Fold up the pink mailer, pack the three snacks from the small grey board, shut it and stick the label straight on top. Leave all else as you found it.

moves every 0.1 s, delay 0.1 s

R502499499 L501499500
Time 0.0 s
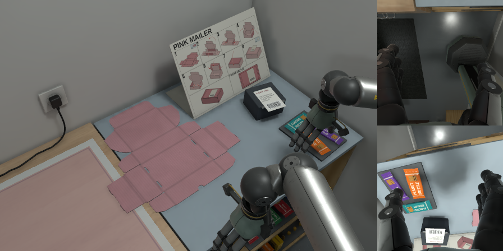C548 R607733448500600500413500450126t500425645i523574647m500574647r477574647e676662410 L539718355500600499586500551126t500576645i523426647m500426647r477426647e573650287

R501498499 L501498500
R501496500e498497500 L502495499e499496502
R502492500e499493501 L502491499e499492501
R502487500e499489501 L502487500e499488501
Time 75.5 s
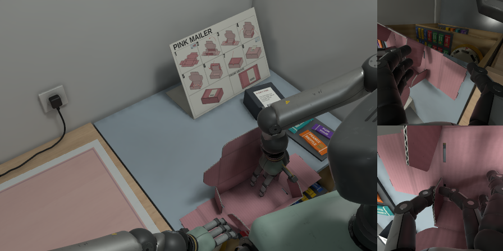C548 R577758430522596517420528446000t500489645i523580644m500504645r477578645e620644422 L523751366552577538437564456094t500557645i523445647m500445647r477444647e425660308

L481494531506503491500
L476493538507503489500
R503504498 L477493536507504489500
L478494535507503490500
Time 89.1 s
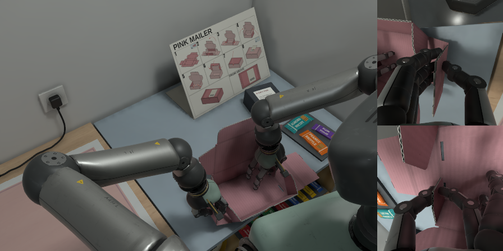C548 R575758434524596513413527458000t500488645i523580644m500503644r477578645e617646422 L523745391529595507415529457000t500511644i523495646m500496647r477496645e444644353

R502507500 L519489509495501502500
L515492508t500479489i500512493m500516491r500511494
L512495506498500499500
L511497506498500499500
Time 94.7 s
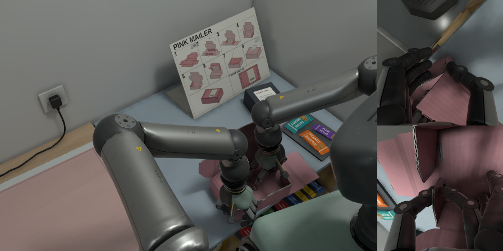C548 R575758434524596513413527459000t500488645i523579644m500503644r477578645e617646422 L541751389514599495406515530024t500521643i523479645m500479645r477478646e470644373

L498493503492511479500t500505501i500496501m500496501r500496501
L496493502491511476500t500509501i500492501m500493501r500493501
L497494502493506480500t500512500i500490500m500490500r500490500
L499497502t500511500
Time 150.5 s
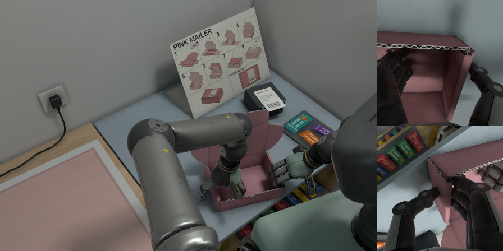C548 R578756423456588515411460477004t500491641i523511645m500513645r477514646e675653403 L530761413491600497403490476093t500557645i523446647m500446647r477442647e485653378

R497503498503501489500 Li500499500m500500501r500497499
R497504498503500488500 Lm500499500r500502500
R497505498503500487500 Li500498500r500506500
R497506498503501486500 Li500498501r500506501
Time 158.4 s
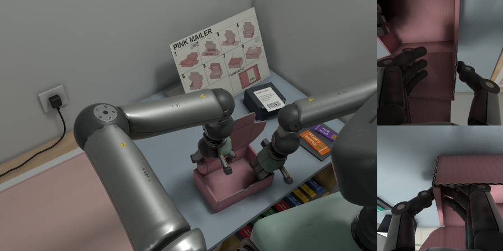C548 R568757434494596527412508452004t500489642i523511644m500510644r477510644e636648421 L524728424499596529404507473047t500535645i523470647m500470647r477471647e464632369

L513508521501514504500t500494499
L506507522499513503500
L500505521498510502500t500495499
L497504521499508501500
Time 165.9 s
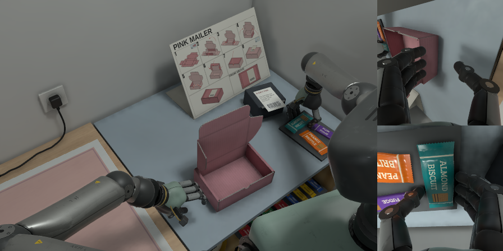C548 R614761495499600501437499578051t500464645i523532647m500532647r477532647e614665419 L507746396557577530432564464047t500533645i523468647m500469647r477468647e427655319

R500501498t500509498i500498499m500497499r500497499
Rt500511498i500496499m500495499r500495499
hold
hold
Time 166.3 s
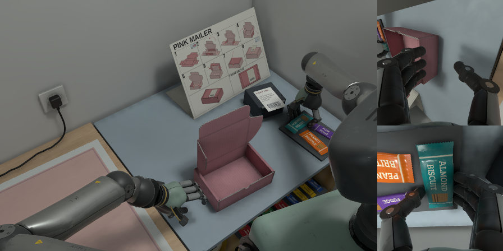C548 R614761495499600501437498578046t500466645i523530647m500530646r477530646e614665419 L507746396557577530432564464047t500533645i523468647m500469647r477468647e427655319

Ri500496500
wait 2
R500498498
R500495498t500509499
R501489497t500508499i500497499
R502483496
R504473493t500507499e522475506
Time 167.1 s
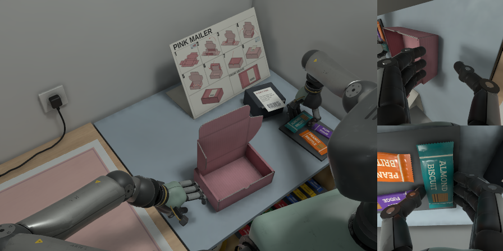C548 R614759495499600501437498578046t500467645i523530647m500530646r477530646e615663419 L507746396557577530432564464047t500533645i523468647m500469647r477468647e427655319

R504464489e542462507
R502460484500497500500
R498465477500493500500
R486477468500485500500
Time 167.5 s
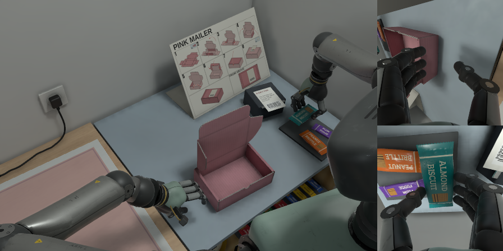C548 R615746492499600502436498577046t500467645i523530646m500530646r477530646e632649421 L507746396557577530432564464047t500533645i523468647m500469647r477468647e427655319

R474489459499478500500
R468495455499475500500
R467497454499474500500e511493497
R468497455499473500500e506492499
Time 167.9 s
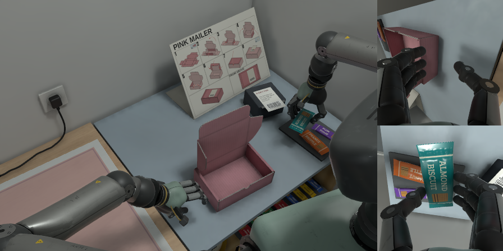C548 R605740476498600502417498556046t500467645i523530646m500530646r477530646e647642418 L507746396556577530432564464047t500533645i523468647m500469647r477468647e427655319

R468498455500473500500e501493500
R466498456500475500500
R465499459499476500500
R461500464499477500500
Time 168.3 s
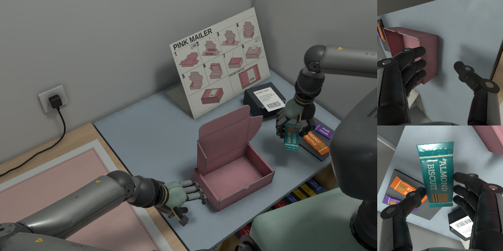C548 R591739457498600501402498519046t500467645i523530646m500530646r477530646e649638417 L507745396557577530432564464047t500533645i523468647m500469647r477468647e427655319

R457501469499479500500
R454502472499480500500e464498508
R452502474500481500500
R451502475500482500500
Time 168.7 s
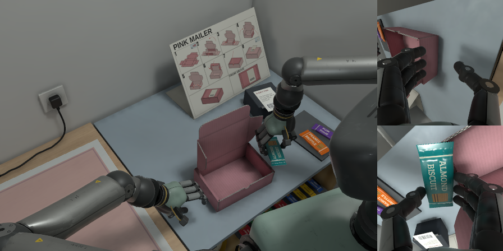C548 R572740443498600499401498486046t500467645i523530646m500530646r477530646e637638420 L507746396556577530432564464047t500533645i523468647m500469647r477468647e427655319

R450503475500481501500 L501499499
R451503476500481501500
R455502477500483500500e453499497
R473501485500489500500e470499497
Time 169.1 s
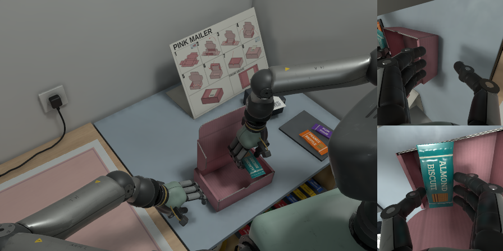C548 R550741433498600499409498459046t500467645i523530646m500530646r477530646e618639422 L507746396556577530432564464047t500533645i523468647m500469647r477468647e427655319

R492499494
hold
R503499500
hold
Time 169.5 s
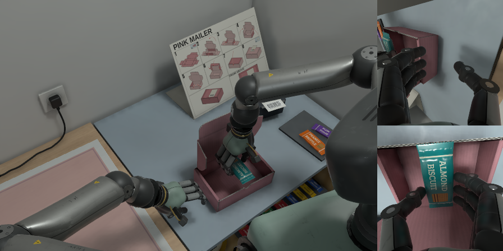C548 R542741429498600499413498450046t500467645i523530646m500530646r477530646e611639421 L507746396557577530432564464047t500533645i523468647m500469647r477468647e427655319

hold
R497513505
R494527509500501500500
R496534506
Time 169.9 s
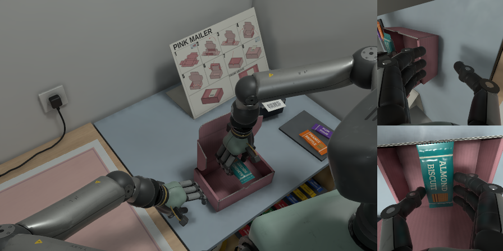C548 R542743430498600499413498450046t500467645i523530646m500530646r477530646e610640421 L507746396557577530432564464047t500533645i523468647m500469647r477468647e427655319

R499533502
R501528500
R502522499
R501515499
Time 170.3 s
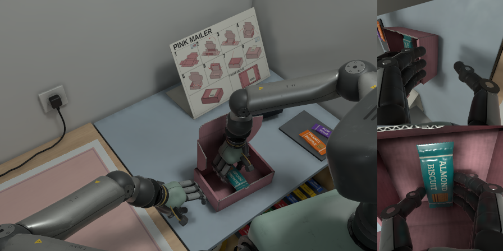C548 R540758432499600498413498451046t500467645i523530646m500530646r477530646e605649420 L507746396557577530432564464047t500533645i523468647m500469647r477468647e427655319

R501510499t500505499i500498500m500498500r500498500
Rt500502500i500499500m500499500r500499500
Rt500499500i500501500m500501500r500501500
hold
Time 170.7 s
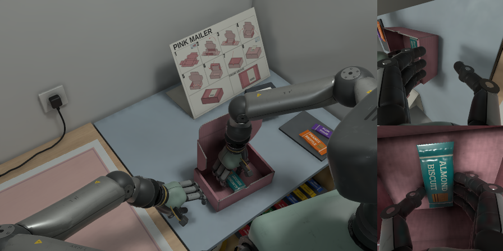C548 R540763432498600499413498451047t500466645i523531647m500531647r477531647e605653420 L507746396557577530432564464047t500533645i523468647m500469647r477468647e427655319

Rt500499500i500501500m500501500r500501500
Rt500499500i500501500m500501500r500501500
Rt500496500i500503500m500503500r500503500
Rt500493500i500506500m500506500r500506500
Rt500495500
hold
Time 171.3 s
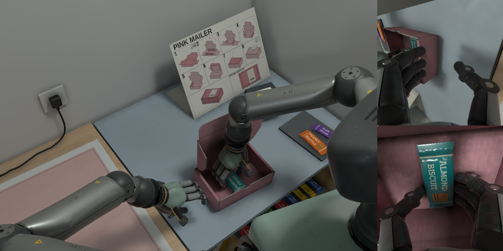C548 R540763432498600499413498451054t500463645i523534647m500534647r477534647e605653420 L507746396557577530432564464047t500533645i523468647m500469647r477468647e427655319

Rt500499500i500502500
hold
hold
R501494500
R502486499e501490501
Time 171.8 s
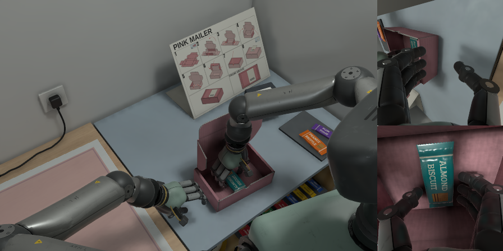C548 R540763432498600499413498451060t500460645i523538647m500538647r477538647e605653420 L507746396557577530432564464047t500533645i523468647m500469647r477468647e427655319

R503474497e504481502
R504464495
R504458494
R508460496t500501500
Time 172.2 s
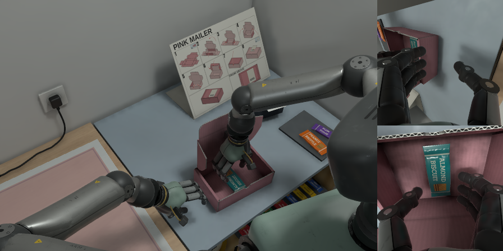C548 R541750431498600499413498451060t500460645i523538647m500538647r477538647e607645421 L507746396557577530432564464047t500533645i523468647m500469647r477468647e427655319

R524474506500499500500
R541489516500497499500i500499500m500499500r500499500
R550497521500496499500t500501500
R551498522500497500500t500502500e540491499
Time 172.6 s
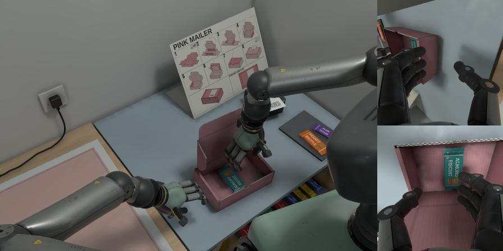C548 R553741435499600499414499448059t500461645i523538647m500537647r477537647e618638422 L507746396557577530432564464047t500533645i523468647m500469647r477468647e427655319

R551498521500497499500t500503500i500499500m500499500r500498500e536491497
R550496521501497499500t500501500i500499500m500499500
R549497521501496499500t500503500i500498500m500498500
R549499521500496499500t500501500r500499500
